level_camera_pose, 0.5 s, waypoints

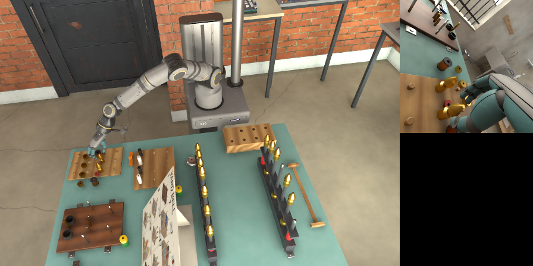R -493 1003 837, -14 99 1, -68 -9 -73, 33, tips 12 17 104, 20 62 105, 6 62 105. Base. Camera 1070, -4 73 68, 100 5 0
R377751459486599501432491427033t500500500i500500500m500500500 B500500500

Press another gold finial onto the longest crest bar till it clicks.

R377758459486599501432491427033i500501500
